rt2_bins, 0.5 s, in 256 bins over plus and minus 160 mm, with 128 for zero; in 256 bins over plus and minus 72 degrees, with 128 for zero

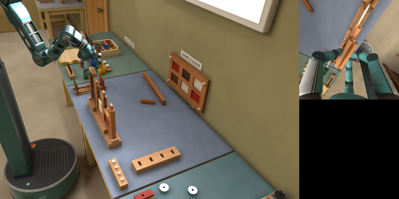R 429 -227 282, 8 -1 -100, -99 -14 -8, 17, tips 0 -27 152, 10 6 149, -10 6 148. Base. Camera 356 -1456 939, 27 78 -57, 95 -30 4

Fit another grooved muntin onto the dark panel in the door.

0 129 129 117 128 130 129 252 128 128 128 128 128 128 128 128 128 128 128 128
